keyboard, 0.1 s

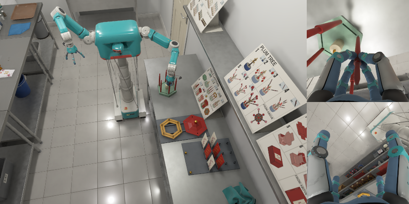R -680 1167 1328, 0 100 0, 99 0 17, 126, tips 0 -73 123, 72 0 123, 0 72 123, -72 0 123. L 156 1409 1232, -1 100 1, 56 2 -83, 8, tips 0 11 122, 12 0 122, 0 -10 123, -9 0 122. Base. Camera 2451, 0 81 59, 100 0 0

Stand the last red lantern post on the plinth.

L> f1 x8
